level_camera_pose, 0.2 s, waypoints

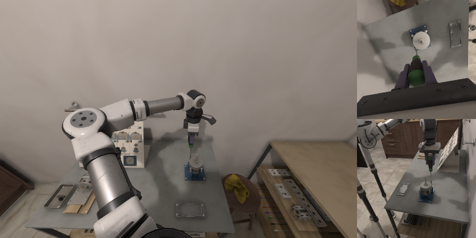R 69 441 440, 0 100 0, -9 0 -100, 29. Base. Camera 707, 0 58 81, 100 0 0
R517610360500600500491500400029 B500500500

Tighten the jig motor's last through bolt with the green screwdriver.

R517611360500600499523499403000
